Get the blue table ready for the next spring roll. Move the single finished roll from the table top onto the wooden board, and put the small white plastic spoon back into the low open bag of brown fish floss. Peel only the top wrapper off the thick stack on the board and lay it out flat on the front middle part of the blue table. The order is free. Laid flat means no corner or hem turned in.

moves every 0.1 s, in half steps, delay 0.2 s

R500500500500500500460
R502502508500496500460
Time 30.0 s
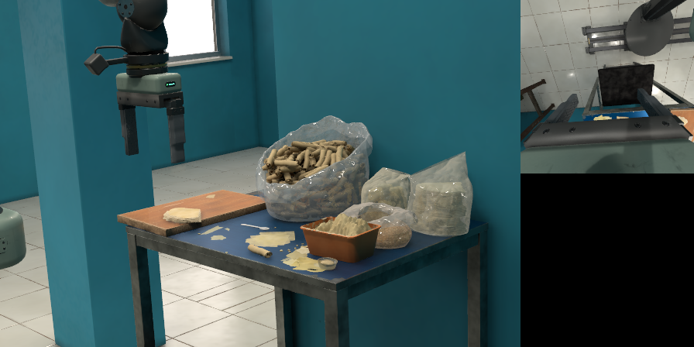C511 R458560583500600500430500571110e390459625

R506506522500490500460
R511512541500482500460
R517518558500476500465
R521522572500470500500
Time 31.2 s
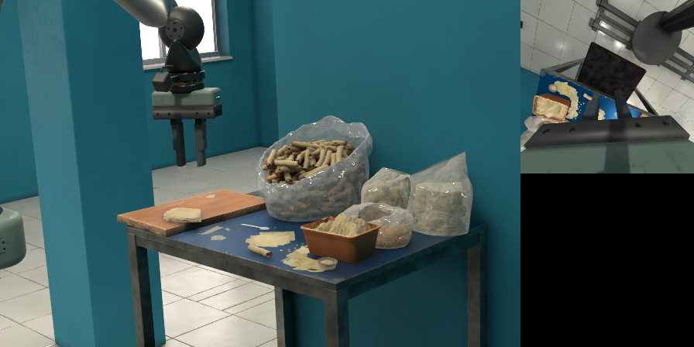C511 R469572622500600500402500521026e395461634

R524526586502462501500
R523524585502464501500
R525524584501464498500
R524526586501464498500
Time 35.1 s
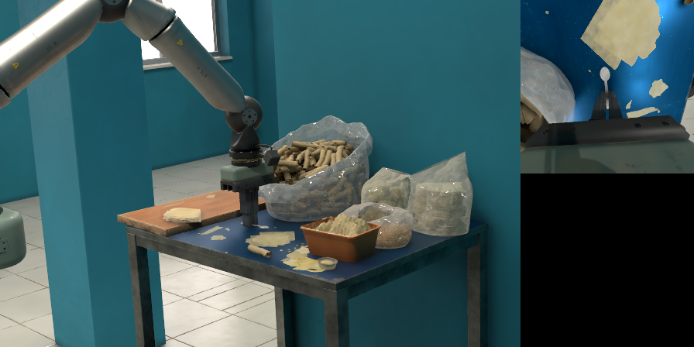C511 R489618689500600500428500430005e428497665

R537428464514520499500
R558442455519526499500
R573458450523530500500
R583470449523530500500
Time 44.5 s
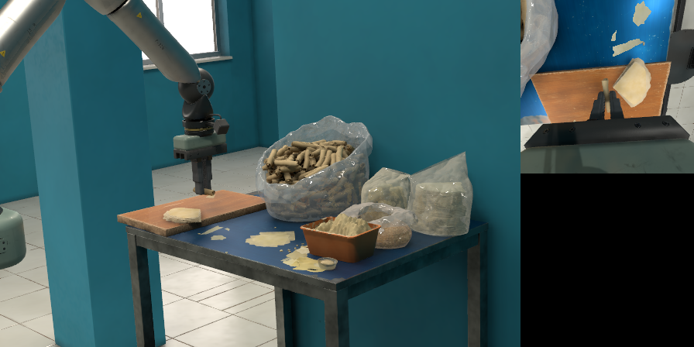C511 R462605712500600500428500431009e409484672

R483532537
R494536518
R496532507
R499522502
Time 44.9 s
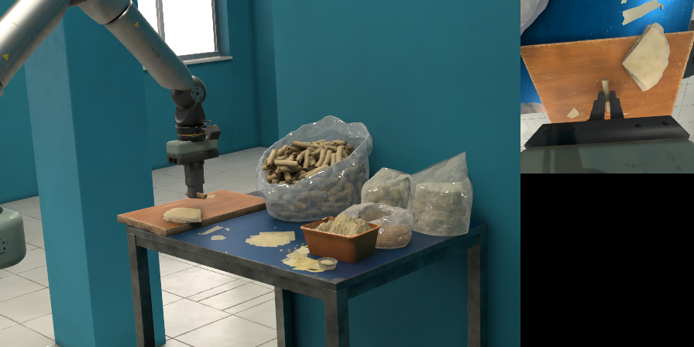C511 R457611722500600500428499430009e407489681

R500512500
hold
hold
hold
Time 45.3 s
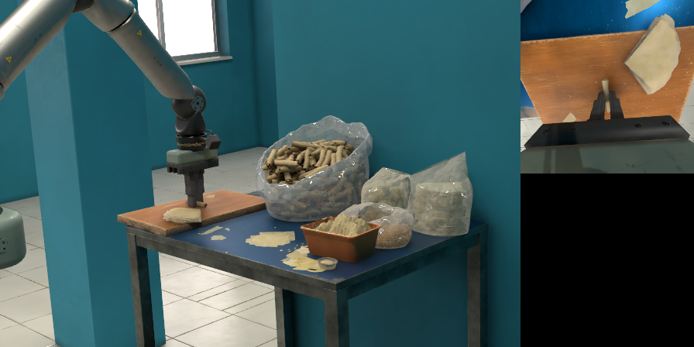C511 R457615723500600500428500430009e408492682

R500500500500498500513
hold
hold
hold
R500492500
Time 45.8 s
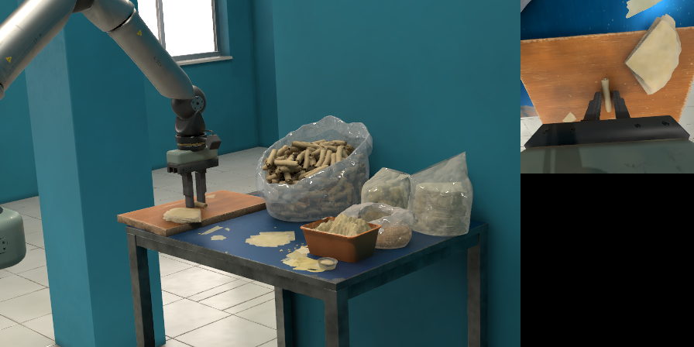C511 R457615723500600500429500430022e409492682

R501478498
R500466488
R496458470500502500500
R492464449
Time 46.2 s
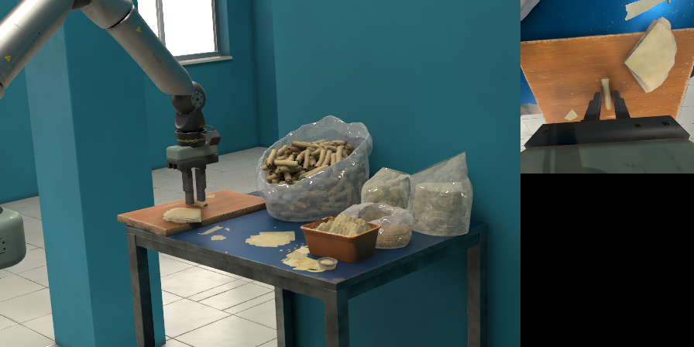C511 R457612723500600500429500430022e408490682

R492482430500504500500
R493498429500504500500
R494502439
R493502452500502500500
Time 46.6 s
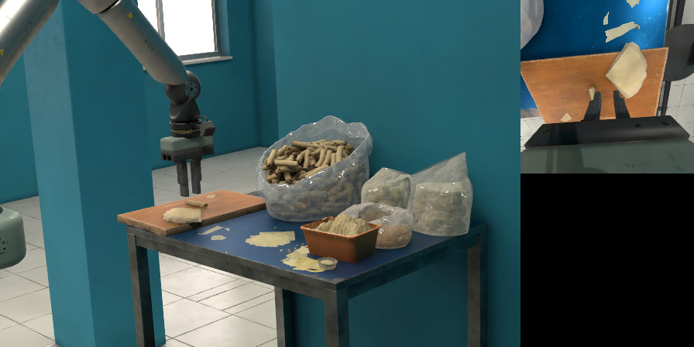C511 R456606710500600500427500431022e406482674

R496500467
R498500480
hold
hold
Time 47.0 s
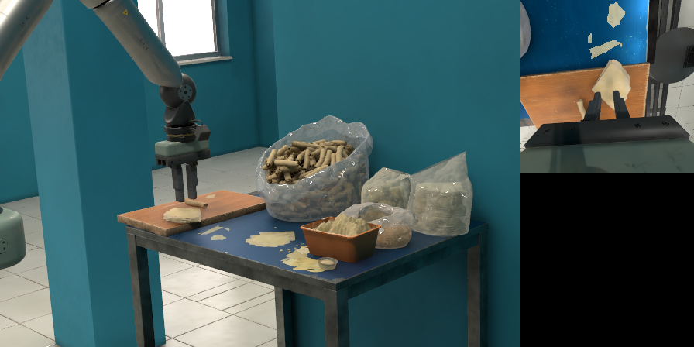C511 R455606701500600501426501432022e406479669

hold
R500510500
R500522500
R500526500
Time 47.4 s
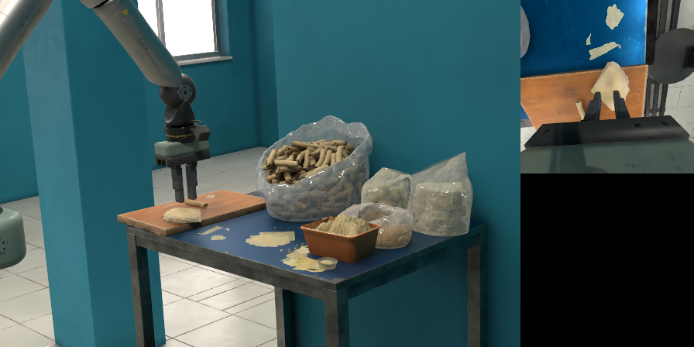C511 R455606701500600500426500432022e406478668

R500524500
R502518501e503512515
R501514503e501510514
R499508502e501506505
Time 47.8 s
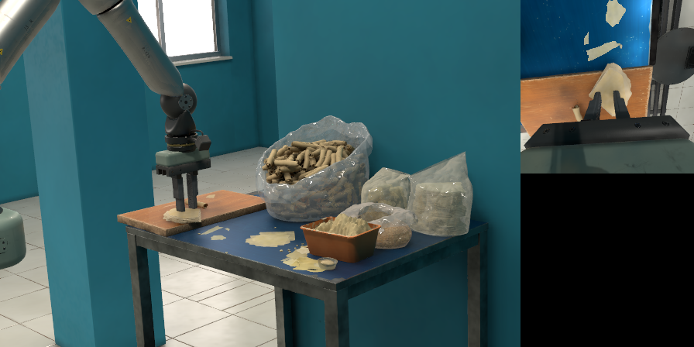C511 R455612701500600500426500432022e408481670

Re502502501
hold
hold
hold
R500504500
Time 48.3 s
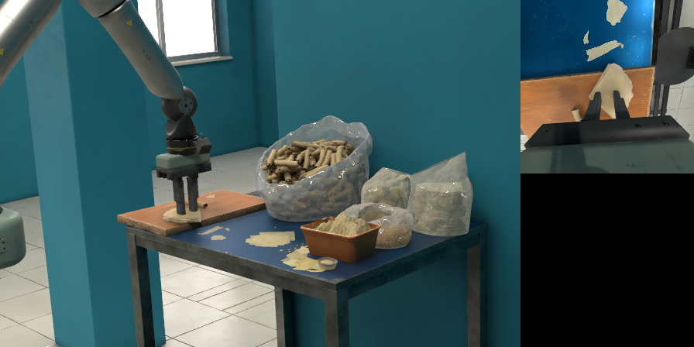C511 R455613701500600500426500432022e408482672

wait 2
R500504500500500500497
hold
R500504500500500500497
hold
R499502502500500500497
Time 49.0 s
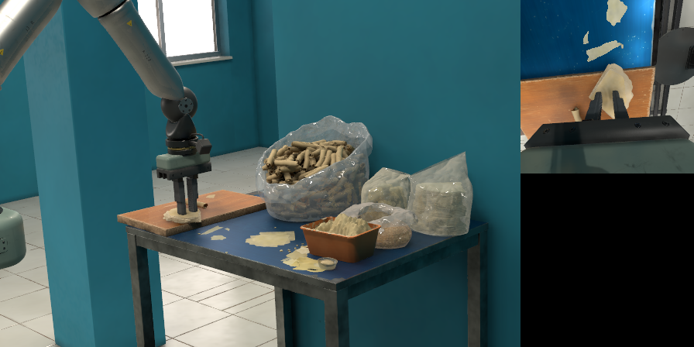C511 R455613701500600500426500432016e408482672

hold
R500502500500500500497
hold
R500502500500500500497
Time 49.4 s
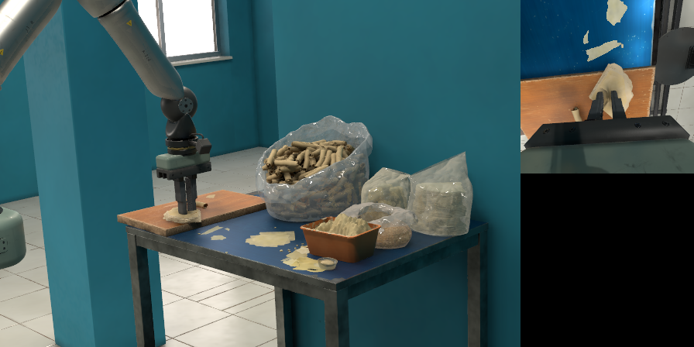C511 R455613701500600500426500432011e408482672

hold
R500502500500500500497
hold
hold
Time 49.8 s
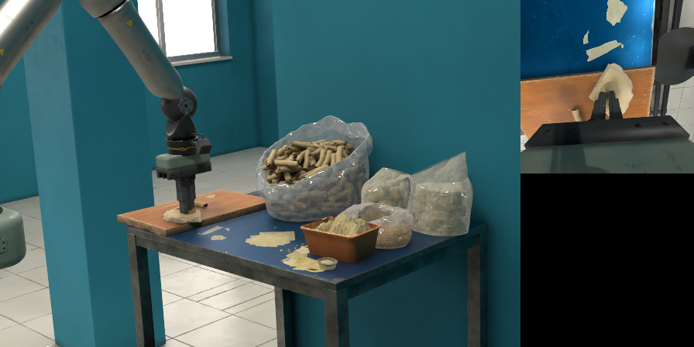C511 R455613701500600500426500432002e408482672

hold
R500498500
R500490500
R500478500
R500468500
R498468499
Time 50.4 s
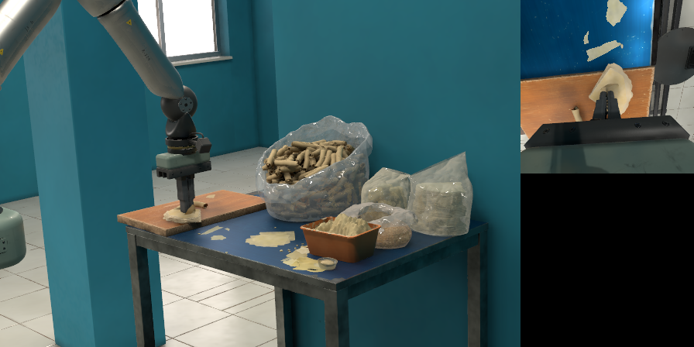C511 R455612701500600500426500432002e408482671

R500472500
R500482500
hold
hold
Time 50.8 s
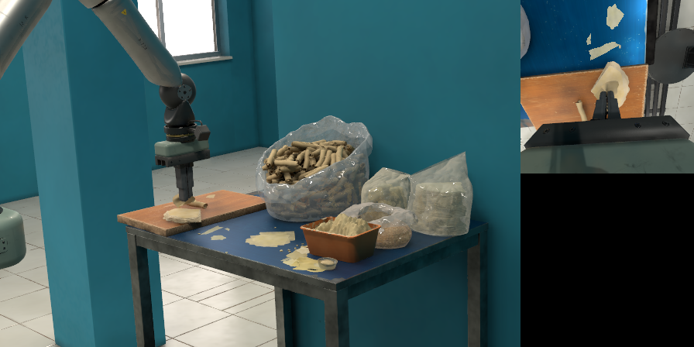C511 R455606701500600500426500432002e405478669

hold
R513500494
R529500487
R547500479
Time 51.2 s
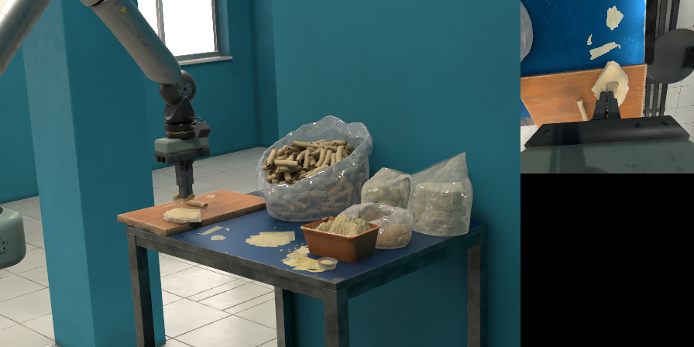C511 R455605701500600500426500432002e404478668

R560500472
R568500470
R571502469
R572504468
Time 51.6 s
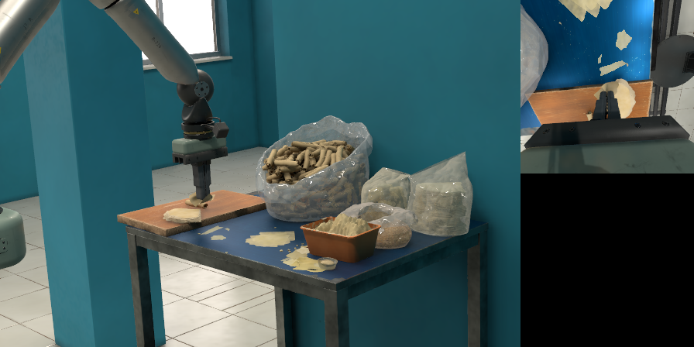C511 R466605696500600500426500432002e410480666

R569510468499500502500
R557522473
R544534479
R528542488
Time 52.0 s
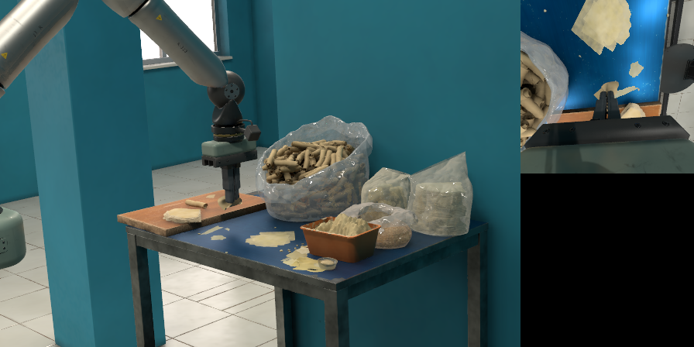C511 R482606689499600500426499432002e419486663

R516544493
R506538497e514524512
R501532498
R499524502
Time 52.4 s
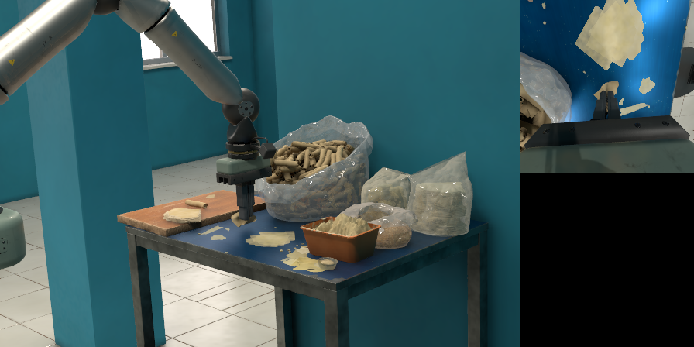C511 R487615686499600500426499432002e426493663

R500518500
R500510500
hold
hold
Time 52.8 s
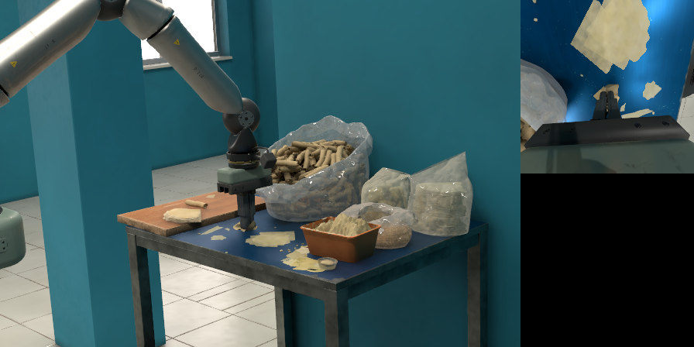C511 R487619686500600500426500432002e428496665

R502502501
hold
R500502500
hold
R500500500
hold
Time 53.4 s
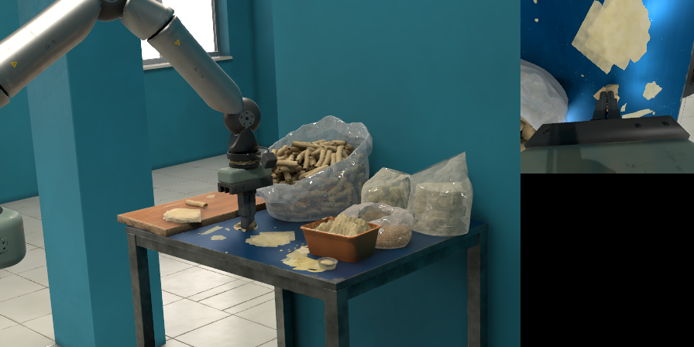C511 R488619686499600500426499432002e428496665

hold
hold
hold
R500500500500500500530
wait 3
R500496500
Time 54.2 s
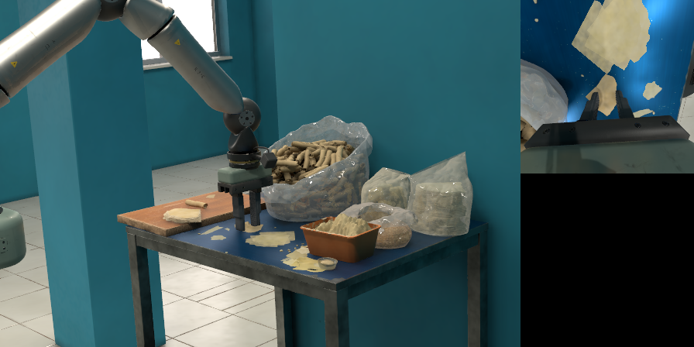C511 R488619686499600500426499432032e428496665

R497486501
R493468500
R488446500
R483438502
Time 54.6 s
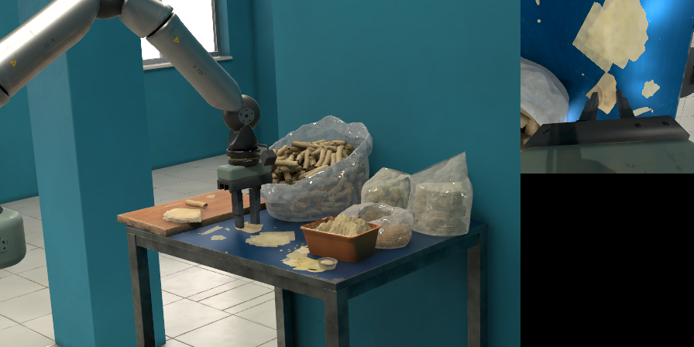C511 R487617686499600500426499432032e427495664

R477442503
R480456502
R486470501
R490484501
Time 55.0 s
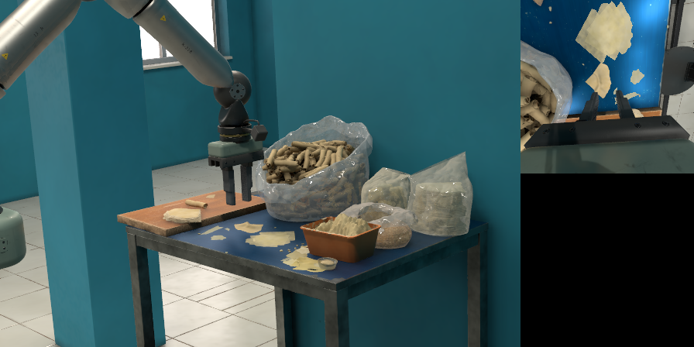C511 R483604687500600500426500432032e421487662

R496492500
hold
hold
hold
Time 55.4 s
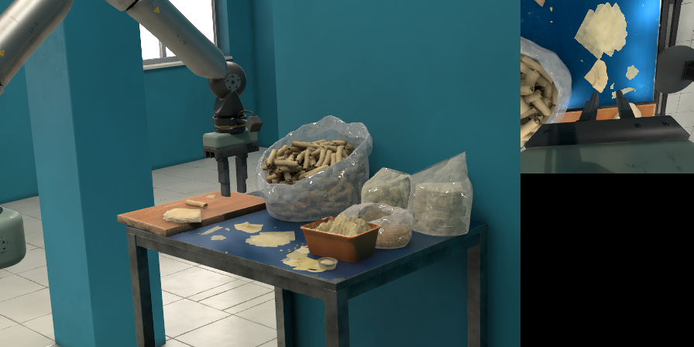C511 R481601687499600500426499432032e418483661

R510512503500500500482
R519524504
R528538504
R533546503
R529550503
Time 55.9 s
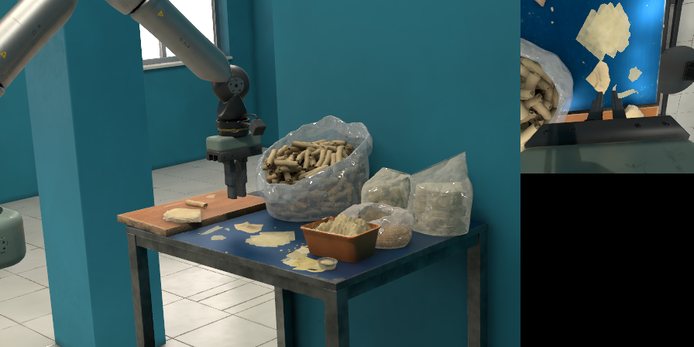C511 R483603687499600500426499432014e420486662

R518548501
R508542502501500498500
R504534500e509520512
R503524499e505516512
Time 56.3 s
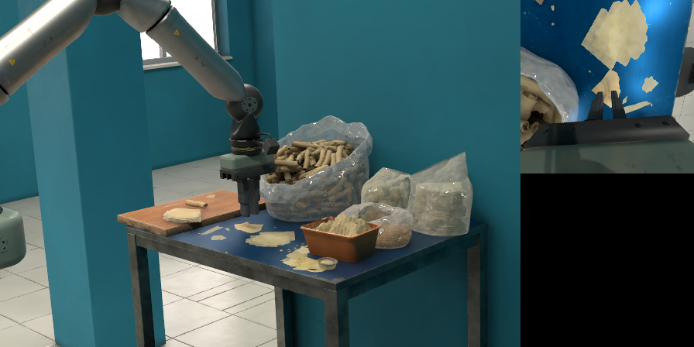C511 R489614688499600500426499432014e427494664

R500518500e504510505
R500510500e503506502
Re502504501
hold
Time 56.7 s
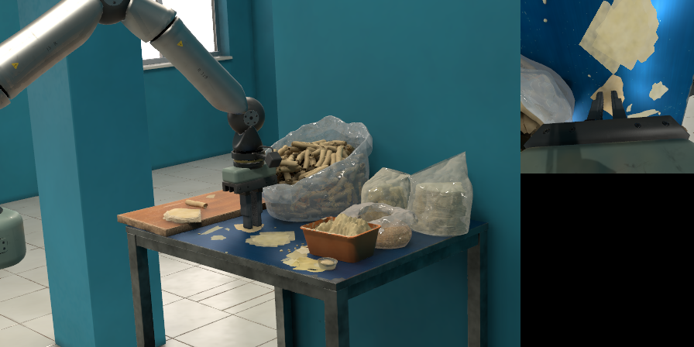C511 R490619688500600500426500432014e429498665

hold
R500500500
hold
hold
hold
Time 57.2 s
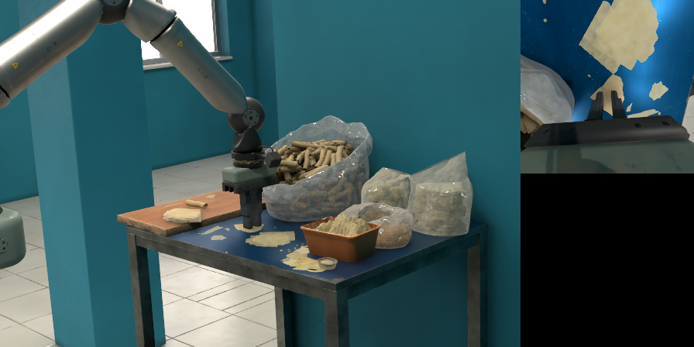C511 R490619688500600500426500432014e429498665

R500502500500500500515
hold
hold
hold
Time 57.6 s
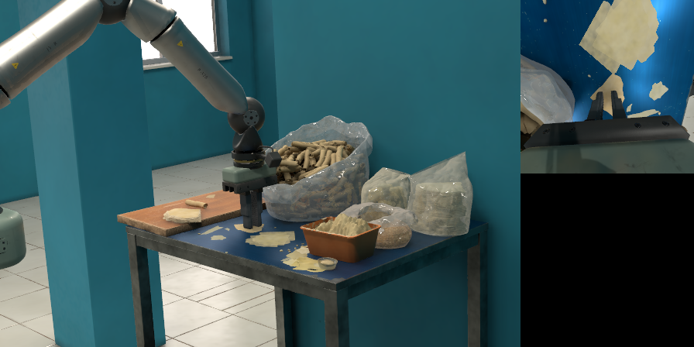C511 R490619688500600500426500432019e429498665

R500500500
R500492500
R497482501
R491460499
R486440501
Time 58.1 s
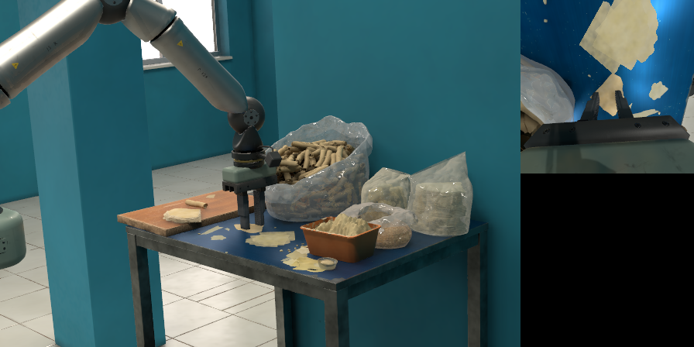C511 R490619688500600500426500432029e428497665

R481438501
R480446502
R482460503
R485472503
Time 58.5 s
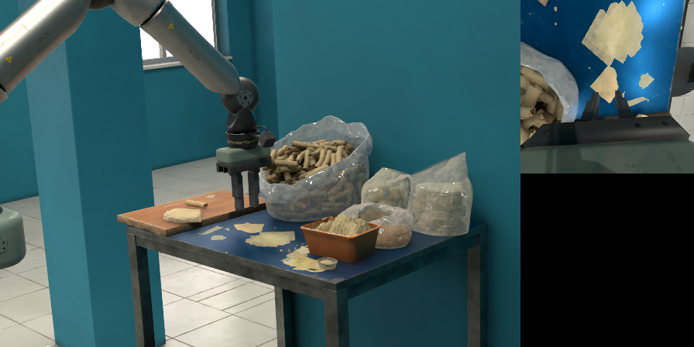C511 R487607688500600500426500432029e423490663

R493486500
hold
R500500500
hold
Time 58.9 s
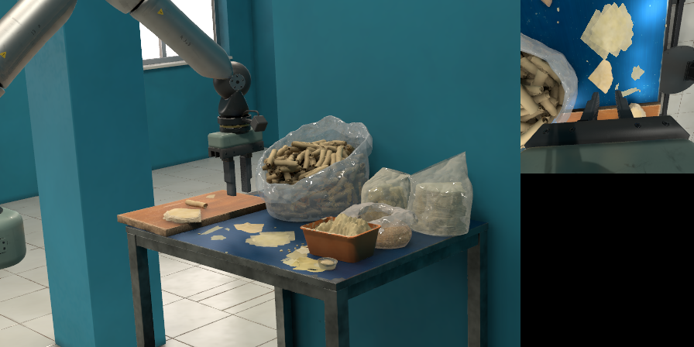C511 R484601689500600500426500432029e419485662

R498500499500500500540
R492492493500500500540
R484480484500500500540
R472462472500500500540
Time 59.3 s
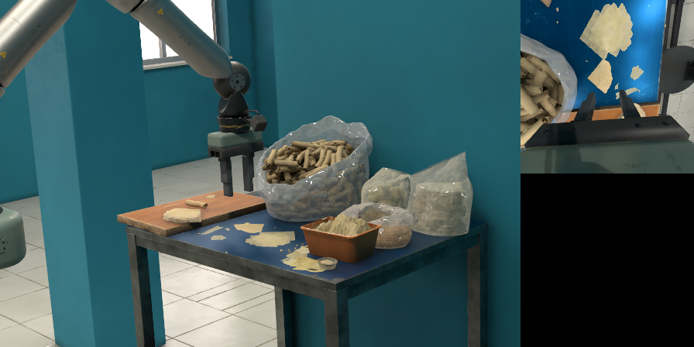C511 R483601688500600500426500432059e419485662

R460448461500500500526
R451438453
R448436449
R454442455e442454469
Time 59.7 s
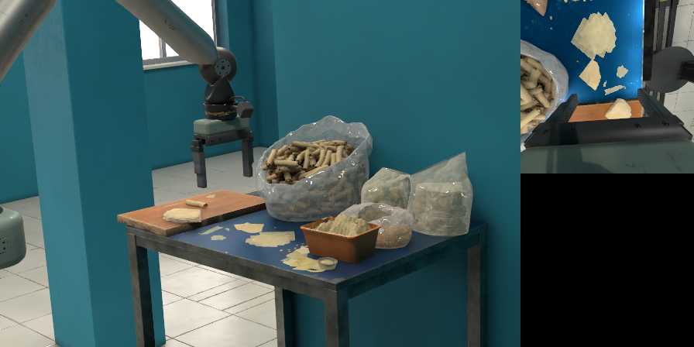C511 R476591681500600500426500432110e412477657

R461452464
R471466474
R482478480
R490488490
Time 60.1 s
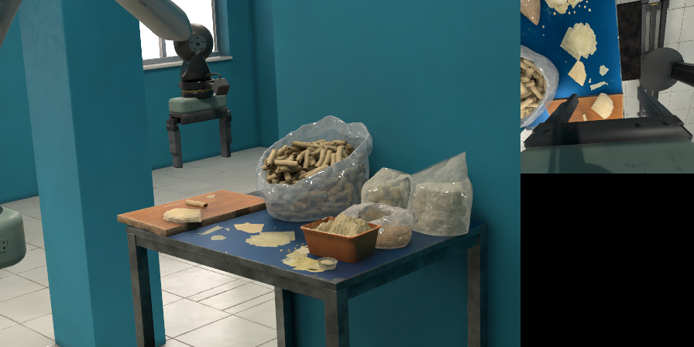C511 R467579672500600500426501432110e400466649

hold
hold
hold
hold
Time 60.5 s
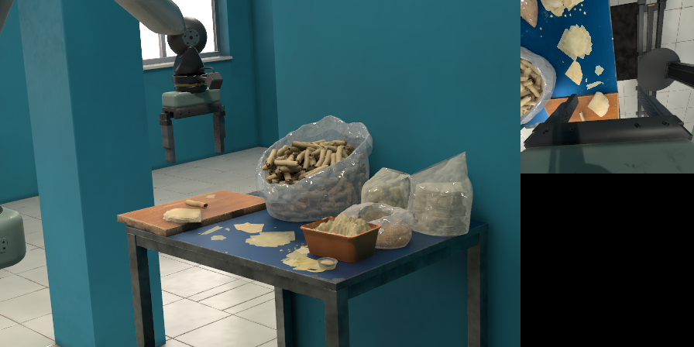C511 R465577670500600500426500432110e396464646

hold
hold
hold
hold
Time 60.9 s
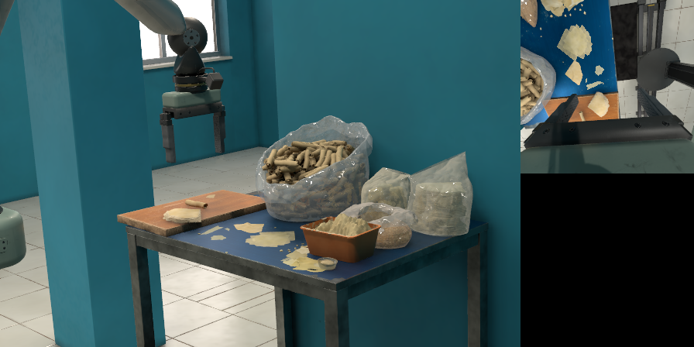C511 R465577670500600500426500432110e396464646

hold
hold
hold
hold
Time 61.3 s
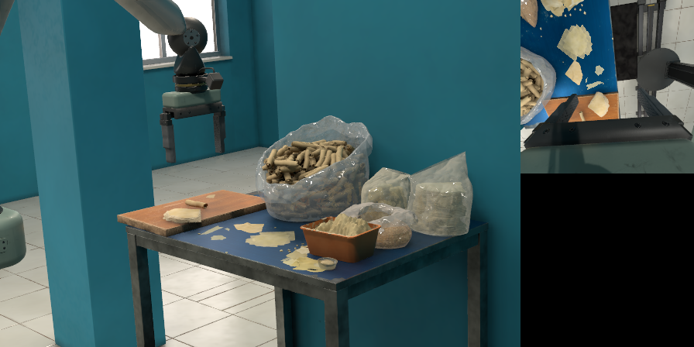C511 R465577670500600500426500432110e396464646

done
